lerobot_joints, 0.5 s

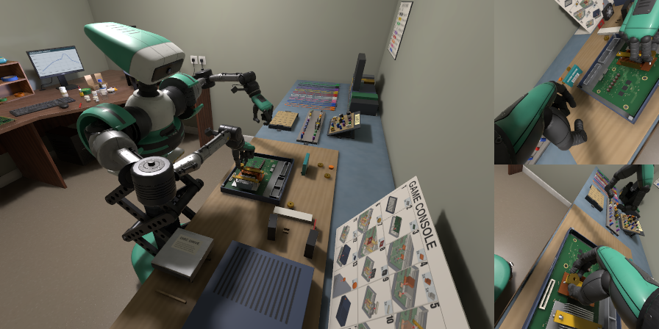R joints 98 30 -92 115 87 -51 1, 379 87 80, 0 -1 -100, 10 99 -1, 17, tips 14 31 124, 24 63 125, 6 63 125, -10 43 56, -22 42 51. L joints 106 105 -84 134 93 -62 5, 398 319 163, 1 1 -100, -91 42 -1, 13, tips 17 -27 106, 17 -67 108, 6 -43 74, -10 -41 66, -21 -39 60. Torso joints 205. Base. Camera 698 -702 644, -29 78 -55, 94 34 -1
{"right_j1.pos": 97.9, "right_j2.pos": 29.8, "right_j3.pos": -92.2, "right_j4.pos": 114.9, "right_j5.pos": 86.6, "right_j6.pos": -51.4, "right_j7.pos": 1.1, "right_grip.pos": 18, "right_thumb_x.pos": 14.2, "right_thumb_y.pos": 31.2, "right_thumb_z.pos": 123.7, "right_index_x.pos": 23.7, "right_index_y.pos": 62.8, "right_index_z.pos": 124.7, "right_middle_x.pos": 5.7, "right_middle_y.pos": 63.5, "right_middle_z.pos": 124.8, "right_ring_x.pos": -10.1, "right_ring_y.pos": 43.3, "right_ring_z.pos": 55.8, "right_little_x.pos": -21.8, "right_little_y.pos": 41.6, "right_little_z.pos": 50.6, "left_j1.pos": 106.4, "left_j2.pos": 104.9, "left_j3.pos": -84.3, "left_j4.pos": 134.1, "left_j5.pos": 93.3, "left_j6.pos": -62.3, "left_j7.pos": 5.2, "left_grip.pos": 14, "left_thumb_x.pos": 16.9, "left_thumb_y.pos": -26.8, "left_thumb_z.pos": 106.4, "left_index_x.pos": 17.2, "left_index_y.pos": -67.1, "left_index_z.pos": 107.8, "left_middle_x.pos": 6.4, "left_middle_y.pos": -43.2, "left_middle_z.pos": 73.8, "left_ring_x.pos": -10.0, "left_ring_y.pos": -40.6, "left_ring_z.pos": 65.6, "left_little_x.pos": -21.2, "left_little_y.pos": -39.2, "left_little_z.pos": 59.5, "t1.pos": 205.5, "forward.pos": 0.0, "left.pos": 0.0, "turn_left.pos": 0.0}

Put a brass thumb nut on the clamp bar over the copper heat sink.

{"right_j1.pos": 97.6, "right_j2.pos": 21.4, "right_j3.pos": -93.1, "right_j4.pos": 124.4, "right_j5.pos": 50.3, "right_j6.pos": -79.5, "right_j7.pos": 79.0, "right_grip.pos": 2, "right_thumb_x.pos": 16.2, "right_thumb_y.pos": 42.9, "right_thumb_z.pos": 120.3, "right_index_x.pos": 22.2, "right_index_y.pos": 56.7, "right_index_z.pos": 122.9, "right_middle_x.pos": 5.7, "right_middle_y.pos": 57.6, "right_middle_z.pos": 122.7, "right_ring_x.pos": -10.2, "right_ring_y.pos": 43.5, "right_ring_z.pos": 55.6, "right_little_x.pos": -21.5, "right_little_y.pos": 41.6, "right_little_z.pos": 50.6, "left_j1.pos": 106.2, "left_j2.pos": 104.8, "left_j3.pos": -84.5, "left_j4.pos": 134.1, "left_j5.pos": 93.1, "left_j6.pos": -62.1, "left_j7.pos": 5.2, "left_grip.pos": 14, "left_thumb_x.pos": 16.8, "left_thumb_y.pos": -26.9, "left_thumb_z.pos": 106.5, "left_index_x.pos": 17.1, "left_index_y.pos": -66.7, "left_index_z.pos": 107.6, "left_middle_x.pos": 6.4, "left_middle_y.pos": -43.6, "left_middle_z.pos": 73.5, "left_ring_x.pos": -10.1, "left_ring_y.pos": -40.7, "left_ring_z.pos": 65.2, "left_little_x.pos": -21.1, "left_little_y.pos": -39.6, "left_little_z.pos": 59.1, "t1.pos": 206.5, "forward.pos": 0.0, "left.pos": -0.1, "turn_left.pos": 0.0}
